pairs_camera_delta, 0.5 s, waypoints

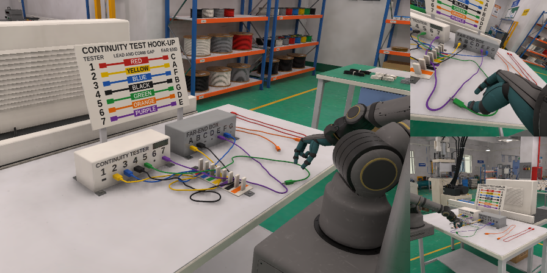R 283 79 1072, -42 89 16, -42 -35 84, 11, tips 12 23 105, 13 55 105, 5 37 63. Base. Camera 525, 3 -93 -37

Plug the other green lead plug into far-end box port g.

position x=-23 y=+53 z=+9 grip=+1 thumb thumb_x=+0 thumb_y=+0 thumb_z=+0 index index_x=+0 index_y=+0 index_z=+0 middle middle_x=+0 middle_y=+0 middle_z=+0
